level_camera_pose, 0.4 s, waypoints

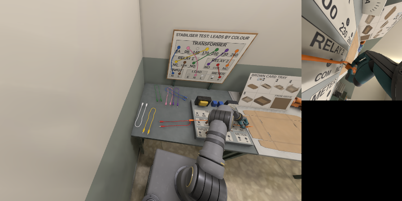R 695 690 317, 45 58 -68, 83 0 56, 0, tips 15 32 91, 15 51 91, 5 38 52. Base. Camera 764, 0 77 64, 100 0 0
R674673329545558432583500556000t500500500i500500500m500500500 B500500500

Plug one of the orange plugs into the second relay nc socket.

R674674329545558432583501556000t501505498i501495498m500500501
